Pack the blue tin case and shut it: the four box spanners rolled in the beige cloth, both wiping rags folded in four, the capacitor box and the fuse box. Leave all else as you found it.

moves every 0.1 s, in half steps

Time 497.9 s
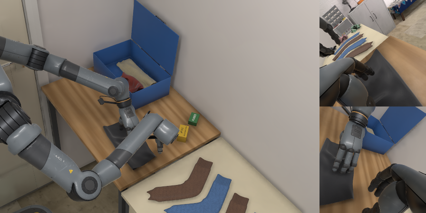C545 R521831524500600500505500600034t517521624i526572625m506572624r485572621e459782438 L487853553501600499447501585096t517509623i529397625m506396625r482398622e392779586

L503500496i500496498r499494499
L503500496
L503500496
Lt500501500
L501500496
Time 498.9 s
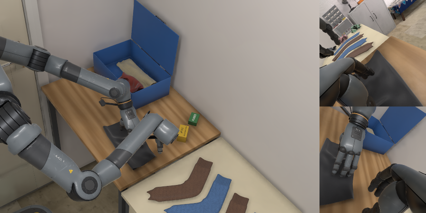C545 R521831524500600500505500600034t517521624i526572625m506572624r485572621e459782438 L489853551501600499447501585096t517513622i529398625m506394625r482393621e394779584

L501498496
L503500496
L503500496
L503500496
hold
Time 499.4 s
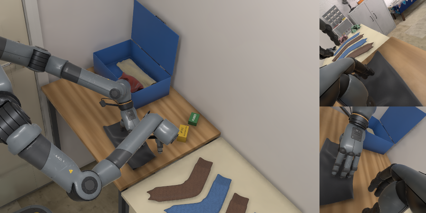C545 R521831524500600500505500600034t517521624i526572625m506572624r485572621e459782438 L489853550501600499447501585096t517513622i529398625m506394625r482393621e395779584

hold
hold
L500502500
L500508500
L500512498
L498516498
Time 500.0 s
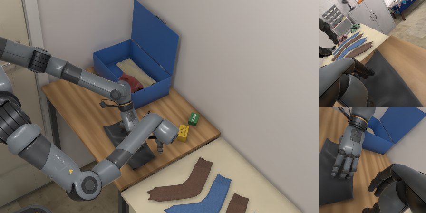C545 R521831524500600500505500600034t517521624i526572625m506572624r485572621e459782438 L490855550501600499447501585096t517513622i529398625m506394625r482393621e395779583

L498516500
L500516502
L500512500
L500508498
L500506500m500499500
